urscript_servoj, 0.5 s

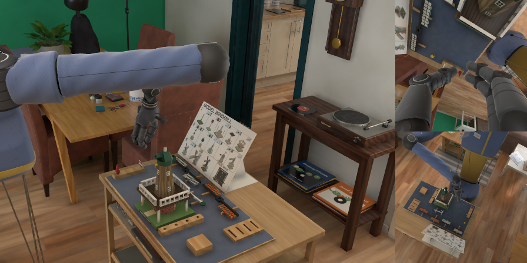R joints 96 28 -110 114 -59 -2 -27, 657 6 267, 1 23 -97, -93 -35 -9, 18, tips 0 -20 176, 15 20 178, -15 20 178. Torso joints 925. Base. Camera -174 -1420 1126, 55 71 -44, 80 -60 4
servoj([1.6769, 0.4971, -1.9219, 1.9956, -1.0307, -0.0267, -0.4722])
rq_move(226)
set_thumb([0.000, -0.020, 0.176])
set_index([0.015, 0.020, 0.178])
set_middle([-0.015, 0.020, 0.178])
set_torso([0.925])
set_base([0.000, 0.000, 0.0000])

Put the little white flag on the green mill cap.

servoj([1.4681, 0.4103, -1.8846, 1.7785, -0.8449, -0.0967, -0.3510])
rq_move(229)
set_thumb([0.000, -0.020, 0.177])
set_index([0.015, 0.019, 0.178])
set_middle([-0.015, 0.019, 0.178])
set_base([0.000, 0.000, 0.0002])
